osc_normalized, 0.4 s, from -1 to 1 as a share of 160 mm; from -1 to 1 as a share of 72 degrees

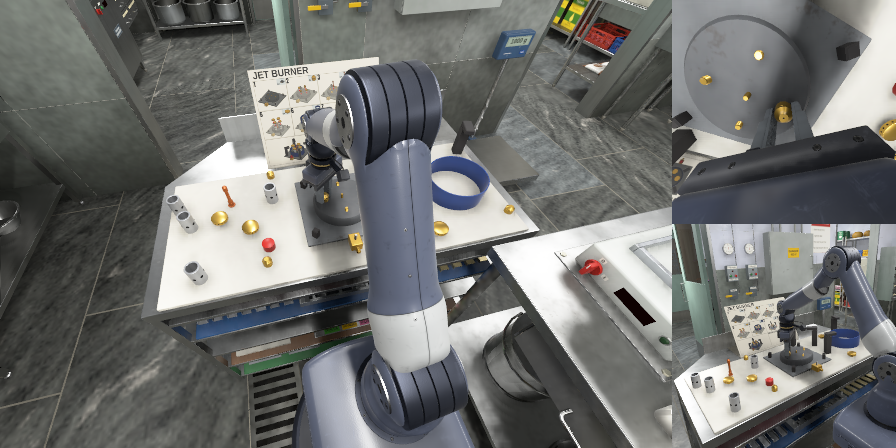R 557 35 72, 1 0 -100, -64 77 0, 24. Base. Head -14 52. Camera 14 136 647, 60 -15 -79, -24 -97 0

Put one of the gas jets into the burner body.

[-0.002, -0.003, -0.002, 0.002, 0.000, -0.259, 0.38, 0.000, 0.000, 0.000, 0.000, 0.000]
